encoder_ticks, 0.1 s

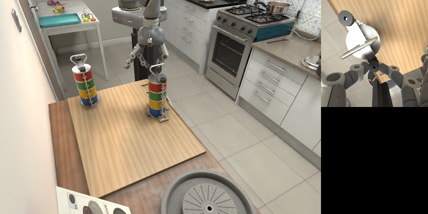R joints -51 41 0 80 -18 68 90, 462 500 257, 0 1 -100, 52 -85 -1, 20, tips 0 -23 175, 30 108 169, 0 19 177, -30 110 168. Torso joints 855. Base. Camera 1110 1020 701, -62 -45 -64, -59 80 1
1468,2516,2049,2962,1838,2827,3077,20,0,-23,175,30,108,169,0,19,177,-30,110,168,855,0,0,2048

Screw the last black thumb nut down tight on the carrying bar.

1436,2516,2001,2962,1872,2827,3322,5,0,-14,172,30,103,172,0,5,172,-30,106,172,855,0,0,2048
